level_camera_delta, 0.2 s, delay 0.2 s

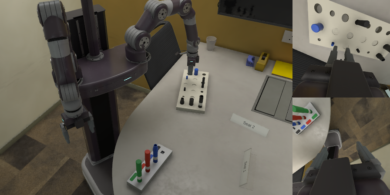R -282 866 778, 0 100 0, -84 0 -54, 94. L 264 1075 1488, 0 100 -1, -12 -1 -99, 26. Base. Camera 1184, -1 65 76, 100 1 0

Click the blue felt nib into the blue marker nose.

R500500500500500500500 L490533537501464500500 B500500500
